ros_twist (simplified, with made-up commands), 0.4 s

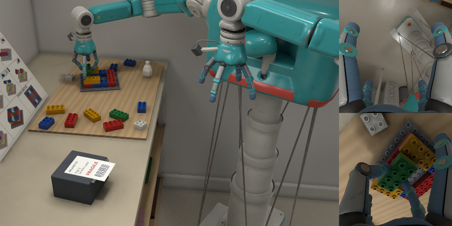R 166 -713 877, -5 -4 -100, -62 78 -1, 25, tips 0 -19 122, 76 0 122, 0 20 123, -75 0 122. L 355 -7 1089, 0 0 -100, 0 -100 0, 126, tips 0 73 123, 73 0 123, 0 -73 123, -73 0 123. Base. Camera 1184 359 1541, -72 -47 -51, -56 83 4

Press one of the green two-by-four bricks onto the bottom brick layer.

right_twist: {linear: {x: 0.005, y: 0.004, z: -0.018}, angular: {x: 0.02, y: -0.03, z: 0.00}}
right_gripper: {position: 0.010}
right_thumb: {thumb_x: 0.000, thumb_y: 0.000, thumb_z: 0.000}
right_index: {index_x: 0.000, index_y: 0.000, index_z: 0.000}
right_middle: {middle_x: 0.000, middle_y: 0.000, middle_z: 0.000}
right_ring: {ring_x: 0.000, ring_y: 0.000, ring_z: 0.000}
left_twist: {linear: {x: 0.000, y: 0.000, z: 0.000}, angular: {x: 0.00, y: 0.00, z: 0.00}}
left_gripper: {position: 0.126}
left_thumb: {thumb_x: 0.000, thumb_y: 0.000, thumb_z: 0.000}
left_index: {index_x: 0.000, index_y: 0.000, index_z: 0.000}
left_middle: {middle_x: 0.000, middle_y: 0.000, middle_z: 0.000}
left_ring: {ring_x: 0.000, ring_y: 0.000, ring_z: 0.000}
cmd_vel: {linear: {x: 0.000, y: 0.000}, angular: {z: 0.000}}
